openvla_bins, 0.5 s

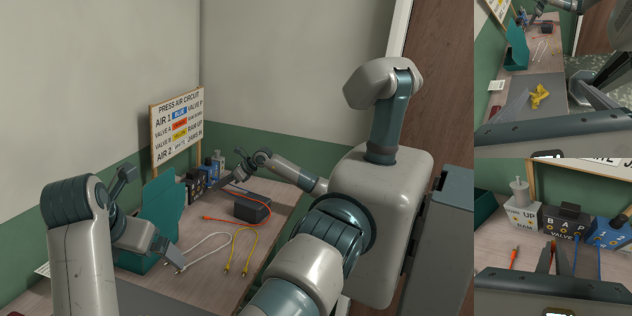R -90 125 1642, -75 50 44, 28 -36 89, 12. L -172 183 734, 16 47 87, 95 16 -27, 128. Base. Camera 1649, 5 -92 -39

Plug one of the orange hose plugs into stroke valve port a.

103 136 154 128 141 138 0 128 128 128 128 128 128 255 128 128 128
